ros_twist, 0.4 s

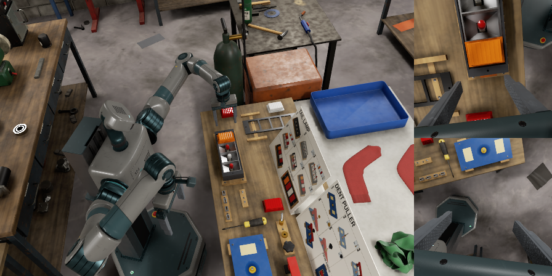R 416 -299 446, 0 0 -100, 0 -100 0, 128. L 390 452 117, 1 -1 -100, -92 -38 0, 88. Base. Camera 805 -856 1541, -25 62 -75, 96 26 -11

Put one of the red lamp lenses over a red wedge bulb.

right_twist: {linear: {x: 0.000, y: 0.001, z: 0.000}, angular: {x: 0.00, y: 0.00, z: 0.00}}
right_gripper: {position: 0.128}
left_twist: {linear: {x: -0.040, y: 0.251, z: -0.012}, angular: {x: 0.00, y: 0.00, z: 0.00}}
left_gripper: {position: 0.088}
cmd_vel: {linear: {x: 0.000, y: 0.000}, angular: {z: 0.000}}
